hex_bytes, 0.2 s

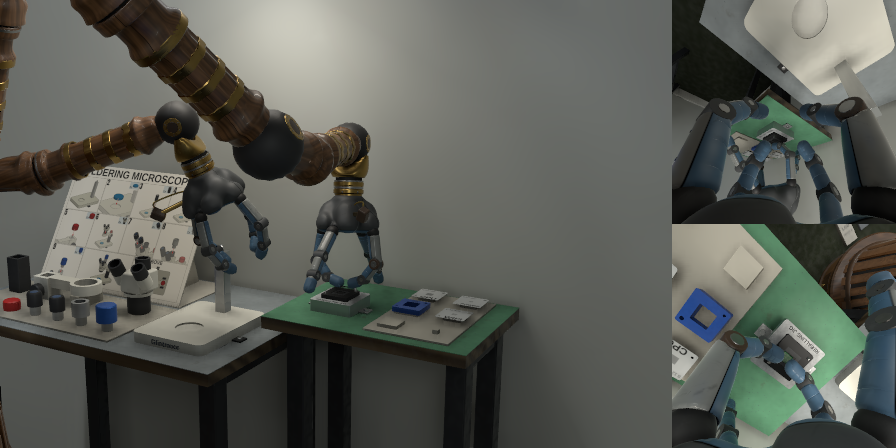R 24 521 1700, -2 98 -21, -86 9 50, 9, tips 0 -14 163, 135 0 166, 0 15 163, -136 0 166. L -179 454 1689, 40 91 7, -81 32 50, 67, tips 0 44 178, 43 0 179, 0 -43 178, -43 0 179. Base. Camera 1367, 0 23 97, 100 -1 0

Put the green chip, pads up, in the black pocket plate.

7DE8648207F88247BBFFF80080080080C8007F5800800800800800800800800800800800800A7D800800800800800800800800800800800800800800800
